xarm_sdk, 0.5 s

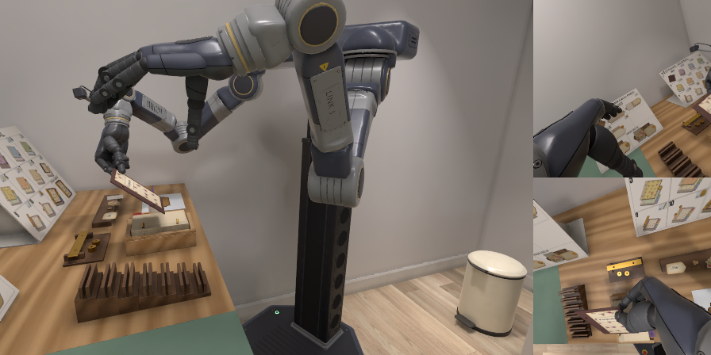R 519 -190 191, 0 86 -51, 43 -46 -78, 0, tips 15 42 124, 17 53 125, 6 45 63, -10 43 56, -22 41 51. L 599 177 338, 20 -45 -87, -73 52 -44, 96, tips 15 12 123, 21 -106 124, 4 -106 125, -13 -107 122, -28 -104 102. Base. Camera 781 568 371, -69 -67 -25, -70 71 2
right.set_servo_cartesian([518.6, -190.0, 190.6, -123.2, -21.5, 13.8])
right.set_gripper_position(0)
right.move_thumb(14.7, 42.1, 123.9)
right.move_index(16.8, 53.2, 125.4)
right.move_middle(6.4, 44.9, 63.0)
right.move_ring(-9.9, 42.7, 56.2)
right.move_little(-21.7, 41.3, 51.0)
left.set_servo_cartesian([599.0, 177.0, 338.0, -153.1, -13.1, -131.7])
left.set_gripper_position(850)
left.move_thumb(15.0, 12.0, 123.1)
left.move_index(21.1, -105.6, 124.2)
left.move_middle(4.0, -106.2, 125.3)
left.move_ring(-12.6, -106.9, 121.5)
left.move_little(-28.1, -104.4, 102.2)
base.move(0.0, 0.0, 0.0)

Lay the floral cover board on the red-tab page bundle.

right.set_servo_cartesian([496.5, -198.0, 145.5, -112.7, -3.8, 9.9])
right.move_thumb(18.9, 64.6, 113.8)
right.move_index(20.7, 30.6, 114.7)
right.move_middle(6.3, 44.9, 63.0)
right.move_ring(-10.1, 42.8, 56.0)
right.move_little(-21.3, 41.3, 51.0)
left.set_servo_cartesian([598.9, 177.1, 337.9, -153.1, -13.1, -131.7])
base.move(-0.1, 0.1, 0.0)
